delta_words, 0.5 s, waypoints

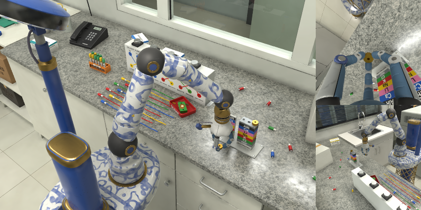R 208 1060 987, 1 100 0, 51 0 86, 19, tips 0 -17 146, 16 9 146, -15 9 146. Base. Camera 2036, -3 64 77, 100 5 0

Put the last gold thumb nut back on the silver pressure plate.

R right 45 up 71 away 37 ccw 63 close 14t500512494i485492492m514491492 B500500500
